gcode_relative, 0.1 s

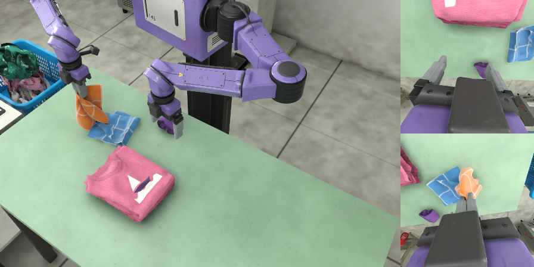R 453 -93 962, 0 0 -100, 11 -99 0, 6. L 368 232 962, 0 0 -100, -2 -100 0, 94. Base. Camera 878 828 1835, -48 -43 -76, -66 75 0

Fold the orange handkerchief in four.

T1 G91 G1 X0.0 Y0.0 Z0.0 A0.0 B0.0 C0.0 S1.0
